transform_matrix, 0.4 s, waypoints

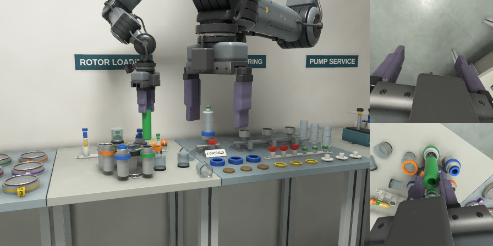R 234 -215 241, 0 0 -100, 98 19 0, 29. L 505 295 301, 0 0 -100, 0 -100 0, 94. Base. Camera 957 655 394, -71 -68 -18, -69 72 0
right matrix: -0.186 0.983 0.001 0.234 0.983 0.186 -0.004 -0.215 -0.004 0.001 -1.000 0.241; gripper: 0.029
left matrix: 1.000 0.001 0.001 0.505 0.001 -1.000 0.002 0.295 0.001 -0.002 -1.000 0.301; gripper: 0.094
base: 0.000 0.000 0.000

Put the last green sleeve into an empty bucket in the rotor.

right matrix: -0.189 0.982 -0.001 0.234 0.982 0.189 0.008 -0.215 0.008 0.000 -1.000 0.190; gripper: 0.024
left matrix: 1.000 0.001 0.000 0.505 0.001 -1.000 0.000 0.294 0.000 0.000 -1.000 0.301
